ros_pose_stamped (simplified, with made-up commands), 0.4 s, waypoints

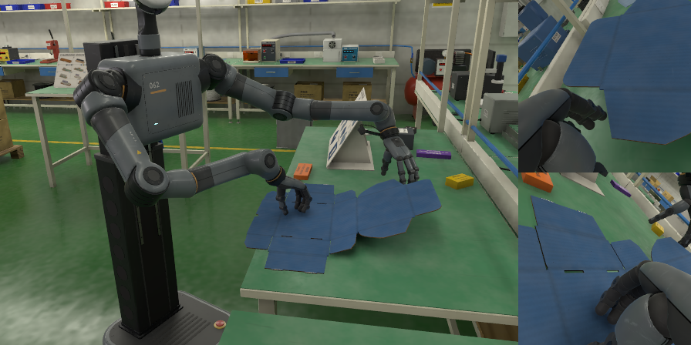R 435 184 801, 4 6 -100, 41 91 7, 31, tips 17 23 124, 26 70 124, 6 71 124, -15 71 121. L 662 479 858, 2 0 -100, -86 51 -2, 96, tips 17 13 122, 29 -106 123, 6 -108 125, -18 -107 121. Base. Camera 1122 -920 1413, -56 75 -35, 81 59 -2
right_pose: {position: {x: 0.4351, y: 0.1838, z: 0.8013}, orientation: {x: 0.211, y: 0.977, z: 0.032, w: 0.012}}
right_gripper: {position: 0.0310}
right_thumb: {thumb_x: 0.0168, thumb_y: 0.0230, thumb_z: 0.1239}
right_index: {index_x: 0.0257, index_y: 0.0702, index_z: 0.1242}
right_middle: {middle_x: 0.0056, middle_y: 0.0708, middle_z: 0.1244}
right_ring: {ring_x: -0.0147, ring_y: 0.0706, ring_z: 0.1212}
left_pose: {position: {x: 0.6618, y: 0.4792, z: 0.8577}, orientation: {x: -0.495, y: 0.869, z: -0.005, w: 0.008}}
left_gripper: {position: 0.0960}
left_thumb: {thumb_x: 0.0169, thumb_y: 0.0128, thumb_z: 0.1219}
left_index: {index_x: 0.0291, index_y: -0.1062, index_z: 0.1234}
left_middle: {middle_x: 0.0056, middle_y: -0.1076, middle_z: 0.1247}
left_ring: {ring_x: -0.0180, ring_y: -0.1070, ring_z: 0.1210}
base: {forward: 0.0000, left: 0.0000, turn_left: 0.000}

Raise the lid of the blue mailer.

right_pose: {position: {x: 0.4349, y: 0.1818, z: 0.7909}, orientation: {x: 0.214, y: 0.976, z: 0.034, w: 0.013}}
right_gripper: {position: 0.0322}
right_thumb: {thumb_x: 0.0183, thumb_y: 0.0213, thumb_z: 0.1246}
right_index: {index_x: 0.0256, index_y: 0.0703, index_z: 0.1243}
right_middle: {middle_x: 0.0056, middle_y: 0.0706, middle_z: 0.1236}
right_ring: {ring_x: -0.0149, ring_y: 0.0706, ring_z: 0.1212}
left_pose: {position: {x: 0.6264, y: 0.4648, z: 0.9068}, orientation: {x: -0.491, y: 0.871, z: 0.005, w: 0.007}}
left_thumb: {thumb_x: 0.0169, thumb_y: 0.0127, thumb_z: 0.1220}
left_index: {index_x: 0.0291, index_y: -0.1060, index_z: 0.1235}
left_middle: {middle_x: 0.0056, middle_y: -0.1086, middle_z: 0.1251}
base: {forward: 0.0000, left: 0.0000, turn_left: -0.001}
